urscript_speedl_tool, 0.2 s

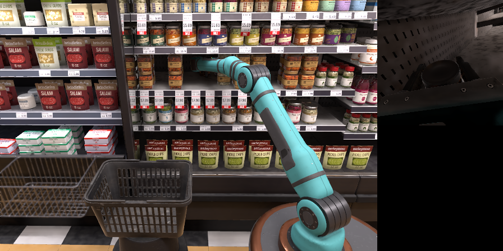R 227 348 1769, 79 0 61, 61 1 -79, 71. Camera 1328, 0 43 90, 100 1 0

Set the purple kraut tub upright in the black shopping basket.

speedl(in_tool([0.009, -0.030, -0.080, 0.46, 0.05, 0.00]), a=5)
rq_move(108)
